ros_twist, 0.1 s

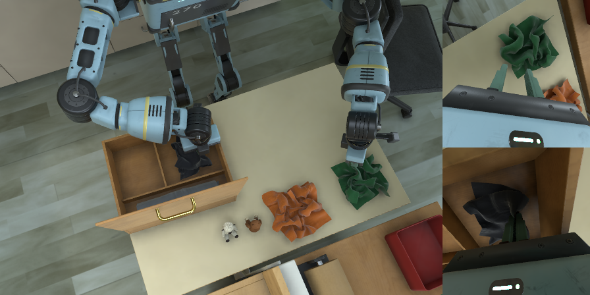R 493 -146 836, 1 0 -100, 4 100 0, 3. L 693 276 902, 15 21 -97, 78 -62 -1, 38. Base. Camera 902 -242 2017, -31 13 -94, 35 94 1

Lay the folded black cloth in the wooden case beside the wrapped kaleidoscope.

right_twist: {linear: {x: -0.002, y: 0.003, z: 0.004}, angular: {x: 0.00, y: 0.00, z: -0.08}}
right_gripper: {position: 0.014}
left_twist: {linear: {x: 0.000, y: 0.000, z: 0.000}, angular: {x: 0.00, y: 0.00, z: 0.00}}
left_gripper: {position: 0.038}
cmd_vel: {linear: {x: 0.000, y: 0.000}, angular: {z: 0.00}}
